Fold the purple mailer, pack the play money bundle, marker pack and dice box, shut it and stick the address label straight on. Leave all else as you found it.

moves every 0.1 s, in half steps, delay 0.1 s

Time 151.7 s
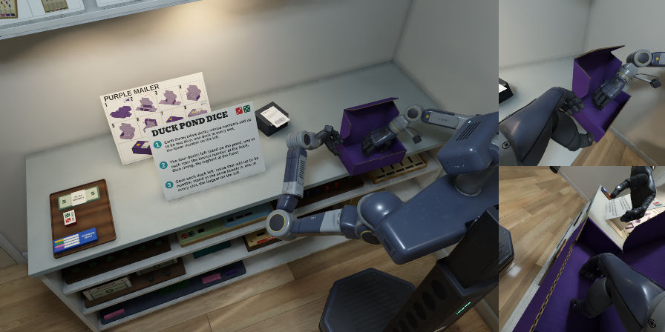C551 R626818527497600508403499474050t514515624i521580625m504579625r487580621l472582609e720755500 L581786506570570487482500402050t515486624i521421625m504421625r488420622l472418609e521783418

hold
hold
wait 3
L502500504
hold
hold
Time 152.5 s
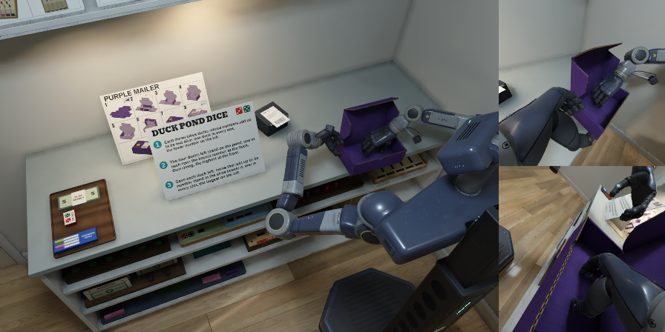C551 R626818527497600508403499474050t514515624i521580625m504579625r487580621l472582609e720755500 L581786506569571486481500402050t515486624i521421625m504421625r488420622l472418609e521781418

hold
Re503534494
R504524500e504564486
Re500588479
Re496588477
Re491586475
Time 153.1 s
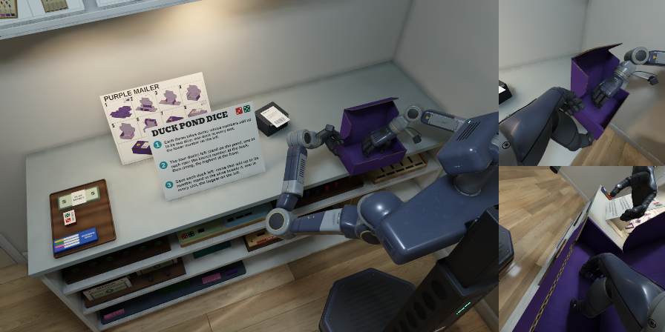C551 R626818527497600508404499474050t514514624i521579625m504579625r487580621l472582609e720764498 L581786506569571486481500402050t515486624i521421625m504421625r488420622l472418609e521781418

Re483588473
R504522500e476588470
Re472582470
Re467578468
Re464574467
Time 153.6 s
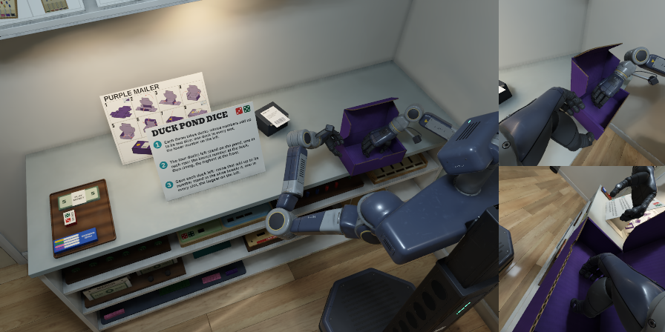C551 R626818527497600508403499474050t514515624i521580625m504579625r487580621l472582609e715783493 L581786506569571486481500402050t515486624i521421625m504421625r488420622l472418609e521782418

Re459568468
Re457562467
Re454556466 L502498499t500502500i500498500m500498500r500498500l500498500
R501510497510498506500t502500500i501499500r500501500l500501500e471548464 L489494476503500505500t500503500i500497500m500497500r500497500l500497500
R494494494527498512500t501498500i501502500m500503500r500503500l500503500 L475490445504500511500
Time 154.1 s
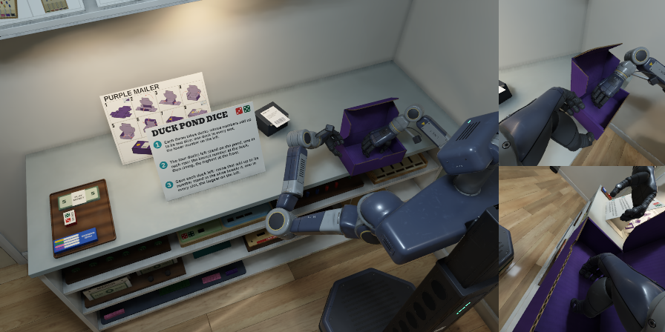C551 R626818527497600508404499474050t514515624i520580625m504579625r487580621l472582609e704798486 L581786506569571486481500402050t515486624i521421625m504420625r488420622l472418609e521781418

R495486503534498516500t501496500i500504500m500505500r500504500l501502500 L470494430506500527500
R499484519530498513500t500496500i500505500r500504500l501502500 L474506428509500541500
R505488534525500509500l500502500 L477516433513500548500
R508494544523500508500 L477520437512500551500e483472443
R504498548517500506500l500502500 L477522437512500551500e485468444
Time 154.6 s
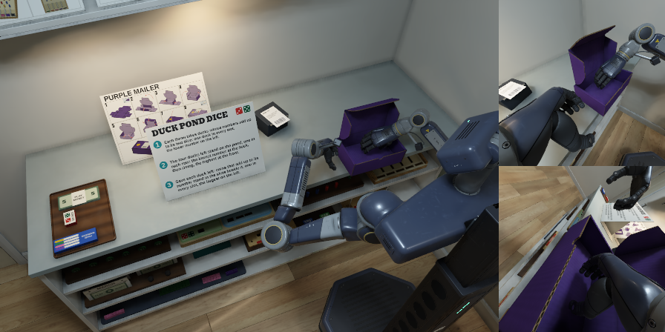C551 R625816530488594530404497472058t515510624i521584625m504584625r487584621l473585609e705804480 L574787491551586491481501402055t515488624i521418625m504418625r488418622l472415609e516779403

R496498548511500503500l500501500 L477522437512500551500
R491498546505500502500 L484516454509500536500
R487498546 L494508476503500519500
R483500548 L498502492
R482500546
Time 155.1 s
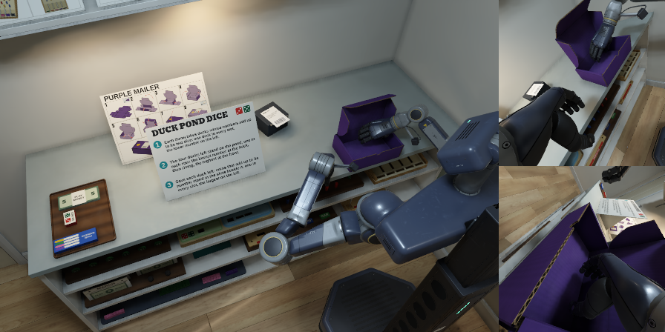C551 R624815544484590541404496471059t515510624i521584625m504584625r487585621l473587609e703800484 L567792477513599501481504402056t515488624i521418625m504418625r488418622l472415609e514773391

R493490516 L502500499500500500500
R505476472497500499500
R515454453492504502500
R514434456488506507500
R507424459483512507500
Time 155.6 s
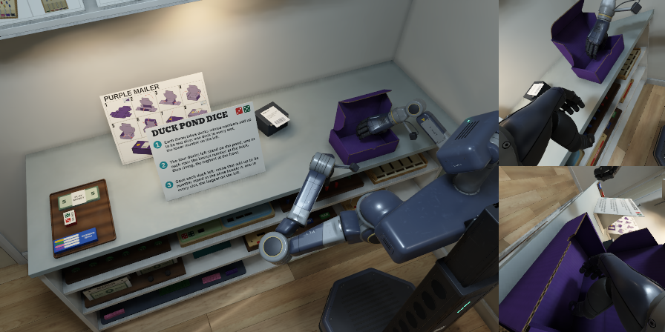C551 R622810546484591538404495472059t515509624i521584625m504584625r487585621l473587609e703797488 L566792477511599501481503402056t515488624i521418625m504418625r488418622l472415609e514773391

R498426455481518506500
R483440441477524499500e485488515
R471458422475532491500e470490516
R463472411473536485500e464486522
R460478410472538483500e459478529
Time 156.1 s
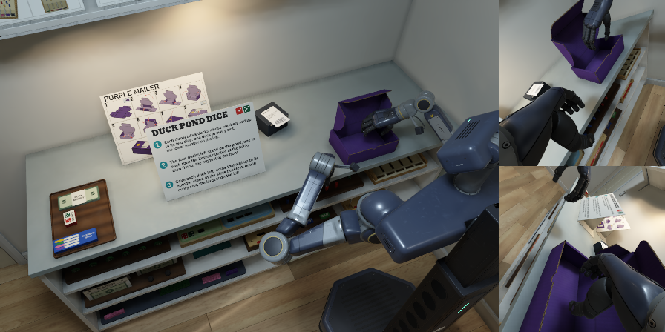C551 R620793530490597523401491493059t515509624i521584625m504584625r487585621l473587609e701794491 L567792477511599501481503402056t515488624i521418625m504418625r488418622l472415609e514773391

R472484438480528488500
R490494474
hold
hold
hold
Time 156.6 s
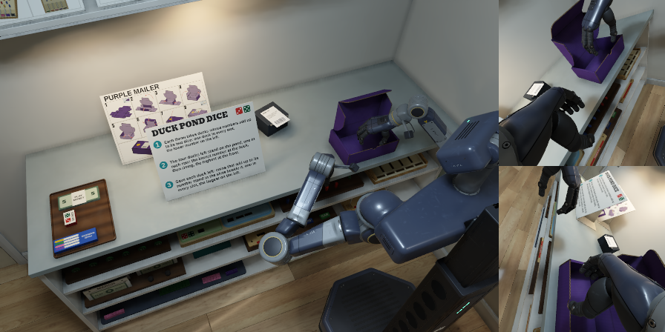C551 R615790517501599511401500513060t515509624i521584625m504584625r487585621l473587609e695791495 L566792477511599501481503402056t515488624i521418625m504418625r488418622l472415609e514773391

hold
L501500497
L500500496
L502498495
hold
hold
